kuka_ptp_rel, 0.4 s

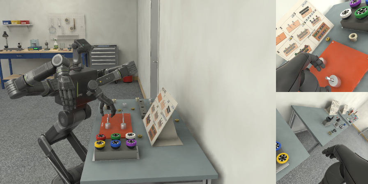R joints 132 71 -93 101 -104 97 -128, 473 -431 321, 0 0 -100, 88 -47 -1, 96, tips 15 -12 123, 21 106 124, 4 106 125, -13 107 122, -28 104 102. L joints 114 2 -101 123 76 -100 141, 340 -29 109, 0 0 -100, -93 -36 0, 48, tips 15 -15 124, 24 -79 126, 6 -78 126, -10 -41 65, -21 -39 59. Torso joints 224. Base. Camera 1460 -1210 706, -57 78 -26, 81 59 -1

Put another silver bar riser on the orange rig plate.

R: PTP_REL {A1 -0.21, A2 0.07, A3 -0.12, A4 0.10, A5 -0.07, A6 -0.20, A7 0.09}
L: PTP_REL {A1 1.62, A2 0.81, A3 2.42, A4 -0.24, A5 2.36, A6 -0.94, A7 -1.58}
SET_torso({t1 1.4})
